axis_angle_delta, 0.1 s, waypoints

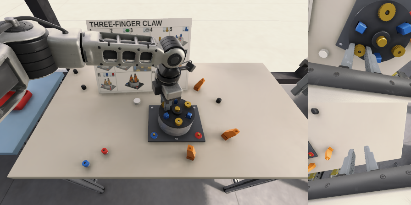R 399 -437 192, -1 0 -100, 1 -100 0, 22. L 428 -41 91, 0 0 -100, -95 -31 0, 24. Base. Head 0 52. Camera 116 0 494, 62 0 -78, 0 -100 0

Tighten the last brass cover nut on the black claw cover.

right position: 0.0 0.0 -0.1; rotation: -0.15 -0.56 0.82 0.7
left position: 0.0 0.1 0.0; rotation: 0.00 0.00 -1.00 27.5; gripper: 0.0
base: 0.0 0.0 0.0
head: 0.5 -0.3
